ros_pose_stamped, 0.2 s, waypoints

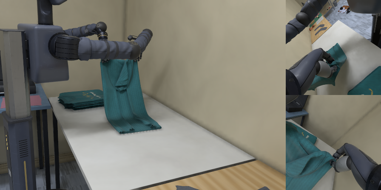R 661 61 347, 4 15 -99, 24 96 15, 1, tips 16 43 122, 16 60 126, 4 58 125, -13 51 122, -27 53 109. L 443 119 348, 2 8 -100, 24 97 8, 3, tips 16 -42 122, 19 -61 125, 5 -59 124, -13 -57 122, -28 -56 109. Base. Camera -418 -1366 603, 61 75 -27, 78 -62 5
right_pose: {position: {x: 0.6607, y: 0.0612, z: 0.3471}, orientation: {x: 0.123, y: 0.989, z: 0.076, w: 0.009}}
right_gripper: {position: 0.0007}
right_thumb: {thumb_x: 0.0160, thumb_y: 0.0431, thumb_z: 0.1221}
right_index: {index_x: 0.0159, index_y: 0.0596, index_z: 0.1258}
right_middle: {middle_x: 0.0036, middle_y: 0.0580, middle_z: 0.1254}
right_ring: {ring_x: -0.0128, ring_y: 0.0513, ring_z: 0.1219}
right_little: {little_x: -0.0272, little_y: 0.0531, little_z: 0.1095}
left_pose: {position: {x: 0.4433, y: 0.1185, z: 0.3480}, orientation: {x: 0.124, y: 0.992, z: 0.039, w: 0.005}}
left_gripper: {position: 0.0030}
left_thumb: {thumb_x: 0.0156, thumb_y: -0.0420, thumb_z: 0.1215}
left_index: {index_x: 0.0187, index_y: -0.0610, index_z: 0.1252}
left_middle: {middle_x: 0.0046, middle_y: -0.0590, middle_z: 0.1244}
left_ring: {ring_x: -0.0128, ring_y: -0.0567, ring_z: 0.1221}
left_little: {little_x: -0.0279, little_y: -0.0564, little_z: 0.1089}
base: {forward: 0.0000, left: 0.0000, turn_left: 0.000}

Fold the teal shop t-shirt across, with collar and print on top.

right_pose: {position: {x: 0.6606, y: 0.0611, z: 0.3472}, orientation: {x: 0.123, y: 0.989, z: 0.076, w: 0.009}}
right_gripper: {position: 0.0000}
right_thumb: {thumb_x: 0.0198, thumb_y: 0.0696, thumb_z: 0.1080}
right_index: {index_x: 0.0195, index_y: 0.0376, index_z: 0.1169}
right_middle: {middle_x: 0.0045, middle_y: 0.0480, middle_z: 0.1204}
right_ring: {ring_x: -0.0128, ring_y: 0.0517, ring_z: 0.1219}
right_little: {little_x: -0.0271, little_y: 0.0530, little_z: 0.1095}
left_pose: {position: {x: 0.4430, y: 0.1185, z: 0.3479}, orientation: {x: 0.123, y: 0.992, z: 0.039, w: 0.005}}
left_gripper: {position: 0.0000}
left_thumb: {thumb_x: 0.0188, thumb_y: -0.0663, thumb_z: 0.1091}
left_index: {index_x: 0.0195, index_y: -0.0414, index_z: 0.1174}
left_middle: {middle_x: 0.0046, middle_y: -0.0520, middle_z: 0.1207}
left_ring: {ring_x: -0.0120, ring_y: -0.0543, ring_z: 0.1213}
